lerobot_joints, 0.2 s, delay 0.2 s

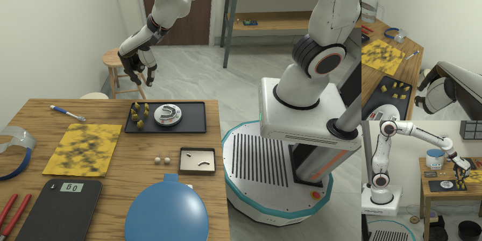R joints -18 5 110 -33 37 29, 626 162 119, -2 1 -100, 100 -5 -2, 7, tips 22 45 176, 22 85 178, 9 62 105, -14 57 94, -30 55 84. Torso joints 349. Base. Camera 355 658 528, 18 -63 -76, -97 -22 -5
{"j1.pos": -18.4, "j2.pos": 5.5, "j3.pos": 110.5, "j4.pos": -32.9, "j5.pos": 37.1, "j6.pos": 28.5, "grip.pos": 5, "thumb_x.pos": 21.5, "thumb_y.pos": 45.5, "thumb_z.pos": 176.2, "index_x.pos": 22.5, "index_y.pos": 85.0, "index_z.pos": 177.8, "middle_x.pos": 9.0, "middle_y.pos": 62.0, "middle_z.pos": 104.9, "ring_x.pos": -14.1, "ring_y.pos": 57.3, "ring_z.pos": 93.7, "little_x.pos": -30.4, "little_y.pos": 55.3, "little_z.pos": 84.4, "t1.pos": 348.8, "forward.pos": 0.0, "left.pos": 0.0, "turn_left.pos": 0.0}

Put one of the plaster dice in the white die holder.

{"j1.pos": -18.0, "j2.pos": 6.1, "j3.pos": 110.6, "j4.pos": -33.9, "j5.pos": 35.5, "j6.pos": 30.1, "grip.pos": 6, "thumb_x.pos": 21.5, "thumb_y.pos": 45.6, "thumb_z.pos": 176.0, "index_x.pos": 22.3, "index_y.pos": 87.0, "index_z.pos": 178.2, "middle_x.pos": 9.0, "middle_y.pos": 62.1, "middle_z.pos": 106.0, "ring_x.pos": -14.2, "ring_y.pos": 57.2, "ring_z.pos": 94.6, "little_x.pos": -30.0, "little_y.pos": 55.2, "little_z.pos": 84.7, "t1.pos": 348.9, "forward.pos": -0.2, "left.pos": -0.1, "turn_left.pos": 0.0}
